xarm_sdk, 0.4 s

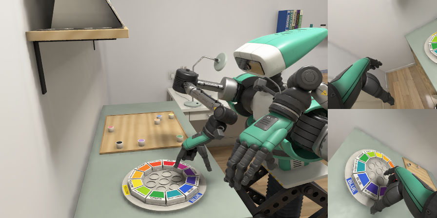R 387 65 83, 0 1 -100, 94 -34 0, 72, tips 15 -12 123, 15 106 124, 6 43 74, -10 40 66, -21 39 60. L 336 386 255, 0 0 -100, -96 -29 0, 96, tips 15 12 123, 21 -106 124, 4 -106 125, -13 -107 122, -28 -104 102. Base. Camera 586 853 570, -12 -94 -32, -99 14 -2
right.set_servo_cartesian([387.1, 65.2, 82.5, 179.8, -0.4, 69.9])
right.set_gripper_position(634)
right.move_thumb(14.9, -12.1, 123.0)
right.move_index(15.4, 105.7, 123.5)
right.move_middle(5.8, 43.5, 74.1)
right.move_ring(-9.6, 39.8, 65.9)
right.move_little(-21.3, 38.6, 59.9)
left.set_servo_cartesian([335.9, 386.4, 255.4, -179.9, -0.1, -73.2])
left.set_gripper_position(850)
left.move_thumb(15.1, 12.0, 123.1)
left.move_index(21.1, -105.7, 124.2)
left.move_middle(4.0, -106.2, 125.3)
left.move_ring(-12.5, -106.9, 121.5)
left.move_little(-28.1, -104.4, 102.2)
base.move(0.0, 0.0, 0.0)

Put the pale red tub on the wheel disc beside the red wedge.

right.set_servo_cartesian([420.2, 9.0, 85.0, 179.8, -0.4, 69.8])
right.set_gripper_position(409)
right.move_thumb(14.9, 3.6, 124.4)
right.move_index(14.9, 84.1, 125.5)
right.move_middle(5.8, 43.5, 74.0)
right.move_ring(-9.7, 40.1, 65.2)
right.move_little(-21.0, 38.6, 60.0)
left.set_servo_cartesian([336.0, 386.3, 255.4, -179.9, -0.1, -73.2])
base.move(0.0, 0.1, 0.0)
